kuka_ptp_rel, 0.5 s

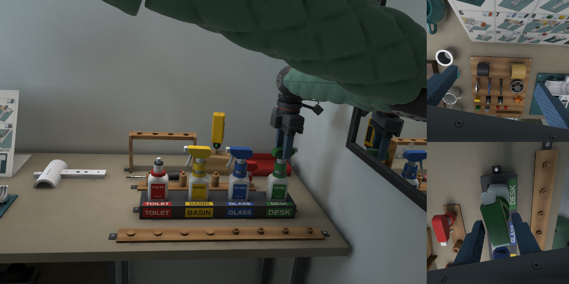R joints 41 66 -54 87 73 -79 86, 737 -621 999, 0 0 -100, -94 -35 0, 39. L joints 35 66 -37 99 71 -94 22, 717 568 1108, 0 0 -100, 0 -100 0, 110. Torso joints 930. Base. Camera -257 -467 1383, 93 5 -35, 8 -99 7

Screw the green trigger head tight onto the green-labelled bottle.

R: PTP_REL {A1 2.41, A2 1.41, A3 -1.23, A4 1.50, A5 1.53, A6 -1.30, A7 -13.87}
R: GRIP(39.8)
